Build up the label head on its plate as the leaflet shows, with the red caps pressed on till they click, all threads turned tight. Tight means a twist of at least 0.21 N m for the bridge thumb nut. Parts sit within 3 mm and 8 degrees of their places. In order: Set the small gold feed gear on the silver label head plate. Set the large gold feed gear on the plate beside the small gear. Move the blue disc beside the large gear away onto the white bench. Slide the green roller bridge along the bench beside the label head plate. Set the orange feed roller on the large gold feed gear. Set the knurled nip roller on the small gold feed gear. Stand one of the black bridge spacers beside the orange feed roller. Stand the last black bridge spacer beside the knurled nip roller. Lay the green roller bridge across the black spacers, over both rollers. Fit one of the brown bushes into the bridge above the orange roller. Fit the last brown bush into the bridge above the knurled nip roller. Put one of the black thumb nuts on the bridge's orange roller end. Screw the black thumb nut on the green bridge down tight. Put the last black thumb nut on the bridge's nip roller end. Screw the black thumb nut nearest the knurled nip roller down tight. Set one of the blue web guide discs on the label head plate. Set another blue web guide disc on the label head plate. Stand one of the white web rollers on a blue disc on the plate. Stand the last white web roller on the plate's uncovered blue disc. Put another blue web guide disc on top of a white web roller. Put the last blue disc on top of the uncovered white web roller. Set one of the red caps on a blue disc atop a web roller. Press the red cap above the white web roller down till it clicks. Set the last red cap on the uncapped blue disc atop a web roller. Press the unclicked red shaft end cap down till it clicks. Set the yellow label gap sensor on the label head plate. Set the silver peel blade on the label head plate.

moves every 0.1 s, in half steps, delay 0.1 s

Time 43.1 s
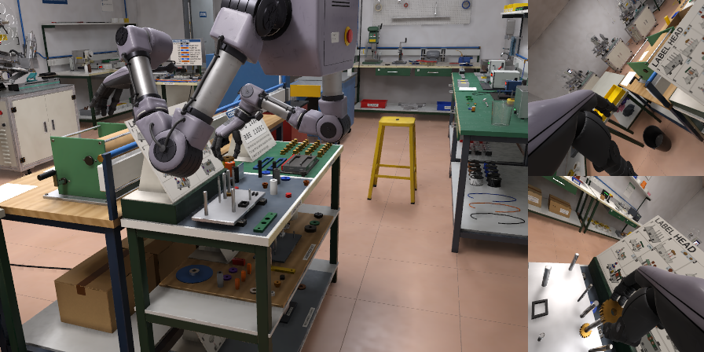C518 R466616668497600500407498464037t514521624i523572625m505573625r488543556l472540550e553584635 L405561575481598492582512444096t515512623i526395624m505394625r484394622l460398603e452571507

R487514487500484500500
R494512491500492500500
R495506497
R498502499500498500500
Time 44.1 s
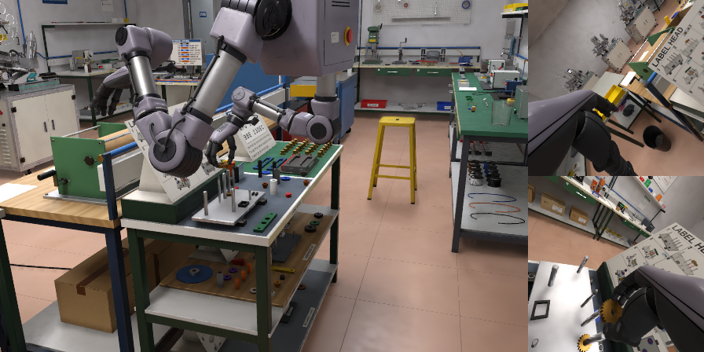C518 R462620663498600499414498448037t514521624i523572625m505573625r488543556l472540550e547584633 L405561574481598492582512444096t515512623i526395624m505394625r484394622l460398603e452571507

R510524476
R508526479
R501514494499500502500
R499508502
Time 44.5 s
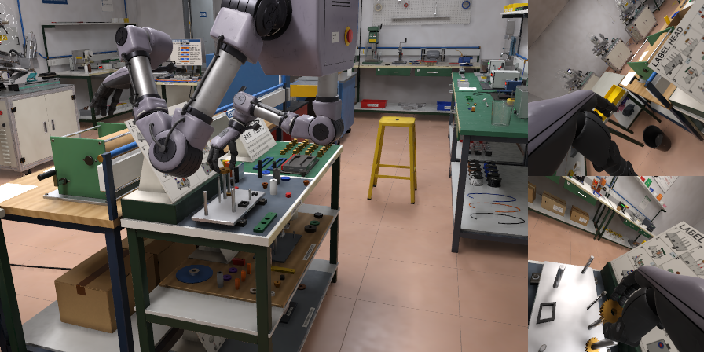C518 R463624660498600499414498448037t514521624i523572625m505573625r488543556l472540550e548584629 L405561574481598492582512444096t515512623i526395624m505394625r484394622l460398603e452571507

R500508500
R499508497
R498508499
Rt503521495m500489497
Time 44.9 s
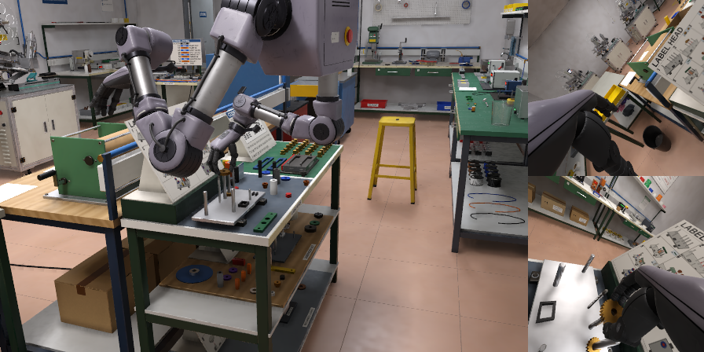C518 R463626660497600499414497449037t514521624i523572625m505573625r488543556l472540550e548584629 L405561574481598492582512444096t515512623i526395624m505394625r484394622l460398603e452571507

hold
hold
R500514500
R500532500
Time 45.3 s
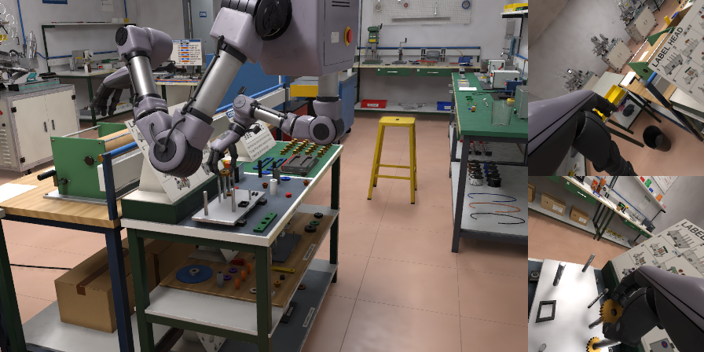C518 R463627660497600499414497449037t515521624i523572625m505573625r488543556l472540550e548584629 L405561575481598492582512444096t515512623i526395624m505394625r484394622l460398603e452571507

R500552500
R500562500
R500564500503500499500
R500556500
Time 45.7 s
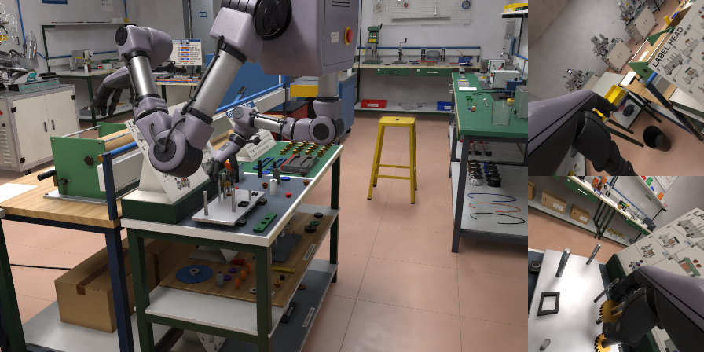C518 R463638660498600499414497448037t515521624i523572625m505573625r488543556l472540550e548584629 L405561574481598492582512444096t515512623i526395624m505394625r484394622l460398603e452571507

R500544500
R500532500t501515497i500493499m500492498
R499518502t500505499i500498499m500497499
Rt500499500i500501500m500501500
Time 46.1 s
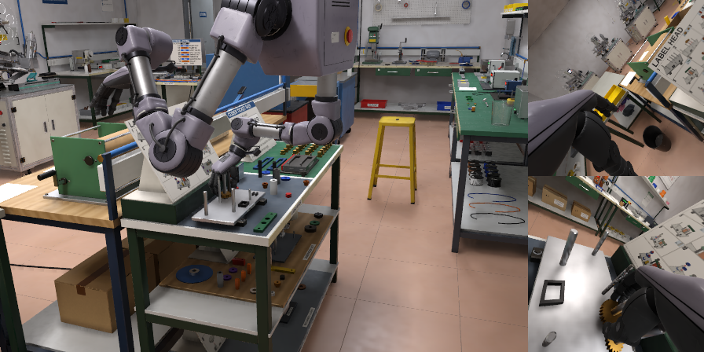C518 R463647660498600500414498448037t515521624i523573625m505573625r488543556l472540550e547584629 L405561575481598492582512444096t515512623i526395624m505394625r484394622l460398603e452571507

hold
Ri500501500m500501500
Rt500499500i500501500m500501500
Rt500496500i500504500m500504500r500498504l500498504
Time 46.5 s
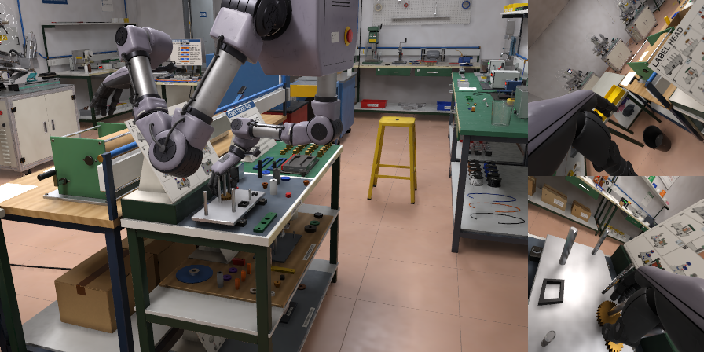C518 R463647660498600500414498448040t515520624i523574625m505574625r488543556l472540550e547584629 L405561575481598492582512444096t515512623i526395624m505394625r484394622l460398603e452571507

Rt500494500i501506500m500506500r500499505l500499505
Rt500495500r500500506l500499506
Rr500499506l500499505
Rl500499504
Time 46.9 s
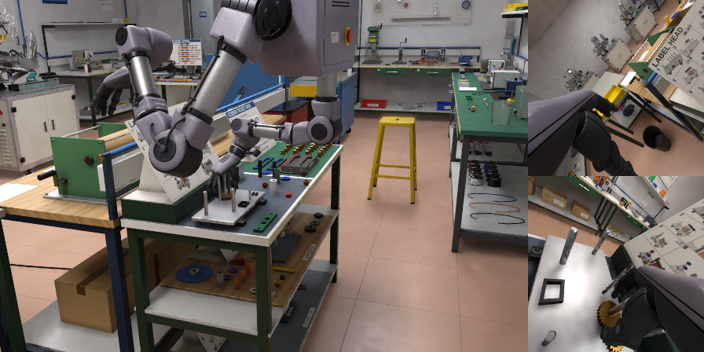C518 R463647660498600500414498448051t515514624i523579625m505580625r488542561l473539556e547584629 L405561575481598492582512444096t515512623i526395624m505394625r484394622l460398603e452571507

Rr500498504
hold
Rr500500501
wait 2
R500478500
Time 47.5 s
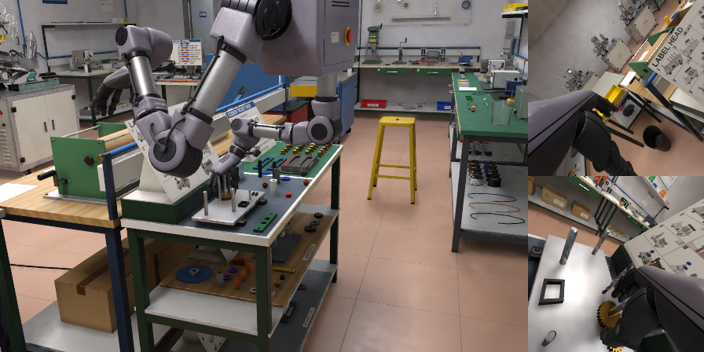C518 R463647660498600500414498448052t515513624i523580625m505580625r489540566l473538559e547584629 L405561575481598492582512444096t515512623i526395624m505394625r484394622l460398603e452571507

R500452500
R500426500
R506410499t500501500
R526404500498502499500i500499500m500499500
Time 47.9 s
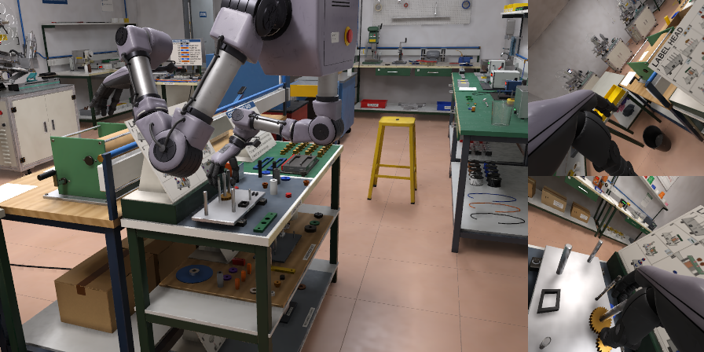C518 R463638660498600500414498448052t515513624i523580625m505580625r489540566l473538559e548584628 L405561575481598492582512444096t515512623i526395624m505394625r484394622l460398603e452571507

R551416501496504500500
R582446501492504497500
R600478499490504496500
R607502494490506496500
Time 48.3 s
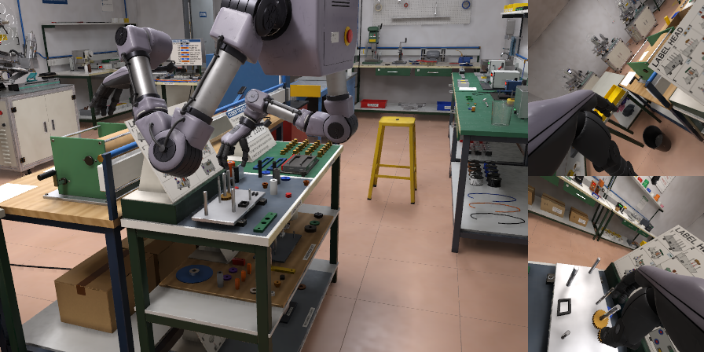C518 R473621660498600498413497450050t515514624i523579625m505579625r489540566l473538559e560583632 L405561574481598492582512444096t515512623i526395624m505394625r484394622l460398603e452571507

R610516490492506497500
R604526487492506497500
R603532486492506497500
R601538485492506497500
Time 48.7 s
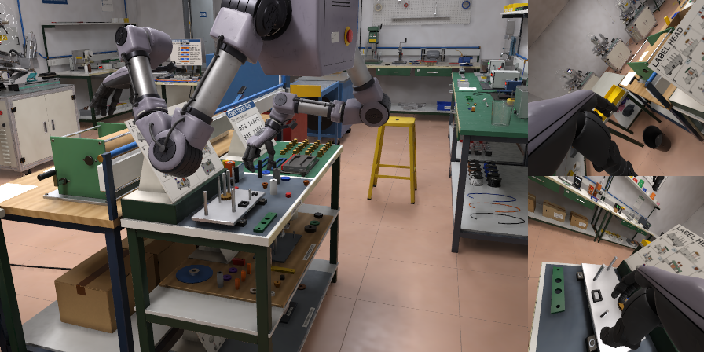C518 R495623658500600492411496454050t515514624i523579625m505579625r489540566l473538559e589572641 L405561575481598492582512444096t515512623i526395624m505394625r484394622l460398603e452571507

R598542483492504497500
R598546479492504497500
R595548476492506497500
R591552474494506499500
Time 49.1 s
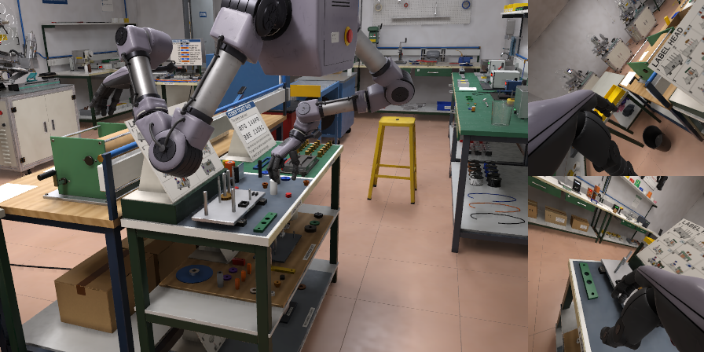C518 R519633653501599486409495458050t515514624i523579625m505579625r489540566l473538559e607556647 L405561575481598492582512444096t515512623i526395624m505394625r484394622l460398603e452571507

R591554474494506499500
R588554472491504499500
R589558471492504497500
R586560468494504499500
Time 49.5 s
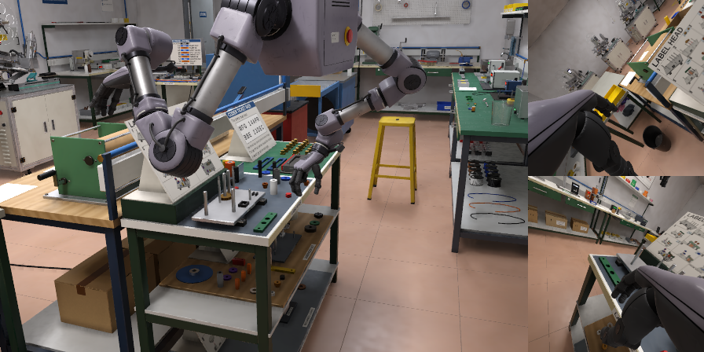C518 R535643648501598481408494462050t515514624i523579625m505579625r489540566l473538559e615547646 L405561574481598492582512444096t515512623i526395624m505394625r484394622l460398603e452571507

R583564465494506499500
R578564466494506499500
R575566467494504499500
R572570467494502499500
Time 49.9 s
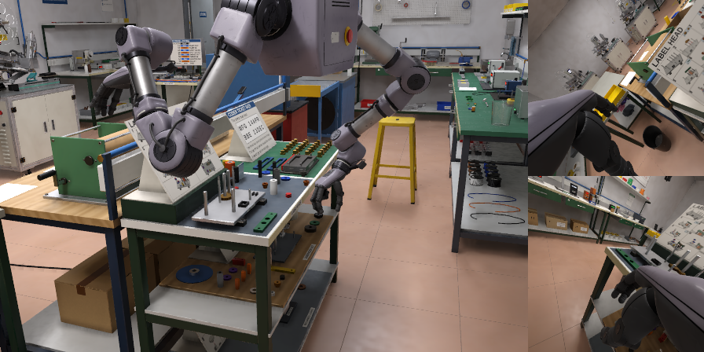C518 R555658639501597476406493467050t515514624i523579625m505579625r489540566l473538559e616546641 L405561575481598492582512444096t515512623i526395624m505394625r484394622l460398603e452571507

R567574468494502499500
R555572473496502500500
R540564478497502498500
R525548487
